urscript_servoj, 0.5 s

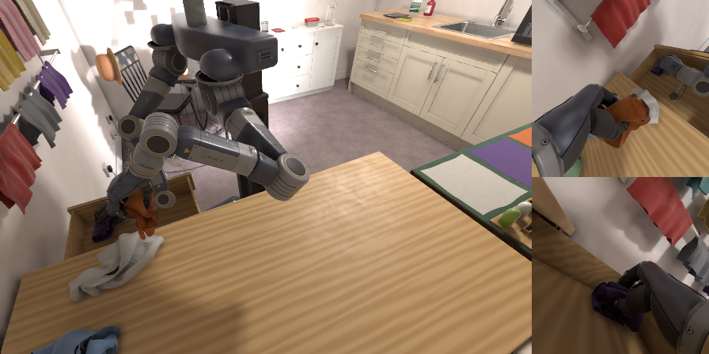R joints -19 48 -112 45 -14 -96 133, 545 9 713, 73 -26 -63, 60 -21 78, 10, tips 14 36 123, 21 60 125, 4 61 125, -13 57 122, -28 58 109. L joints 87 69 -65 118 83 -84 -4, 398 304 983, 1 0 -100, -88 47 0, 12, tips 17 -35 123, 21 -62 125, 4 -61 125, -13 -58 122, -28 -59 109. Torso joints 530. Base. Camera 377 834 1449, -42 -61 -67, -81 59 -3
servoj([-0.3248, 0.8290, -1.9518, 0.7789, -0.2447, -1.6746, 2.3168]) # right
rq_move(229) # right
set_thumb([0.014, 0.036, 0.123]) # right
set_index([0.021, 0.060, 0.125]) # right
set_middle([0.004, 0.061, 0.125]) # right
set_ring([-0.013, 0.057, 0.122]) # right
set_little([-0.028, 0.058, 0.109]) # right
servoj([1.5251, 1.1994, -1.1395, 2.0575, 1.4546, -1.4615, -0.0759]) # left
rq_move(224) # left
set_thumb([0.017, -0.035, 0.123]) # left
set_index([0.021, -0.062, 0.125]) # left
set_middle([0.004, -0.061, 0.125]) # left
set_ring([-0.013, -0.058, 0.122]) # left
set_little([-0.028, -0.059, 0.109]) # left
set_torso([0.530])
set_base([0.000, 0.000, 0.0000])

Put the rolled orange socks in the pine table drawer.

servoj([-0.3194, 0.8301, -1.9474, 0.7982, -0.2424, -1.6803, 2.3130]) # right
rq_move(255) # right
set_thumb([0.016, 0.041, 0.122]) # right
set_index([0.021, 0.057, 0.125]) # right
set_middle([0.004, 0.059, 0.125]) # right
set_ring([-0.012, 0.057, 0.122]) # right
set_little([-0.028, 0.060, 0.109]) # right
rq_move(255) # left
set_thumb([0.016, -0.043, 0.121]) # left
set_index([0.021, -0.057, 0.124]) # left
set_middle([0.004, -0.060, 0.124]) # left
set_ring([-0.012, -0.057, 0.122]) # left
set_little([-0.028, -0.060, 0.109]) # left
set_base([0.000, 0.000, -0.0004])
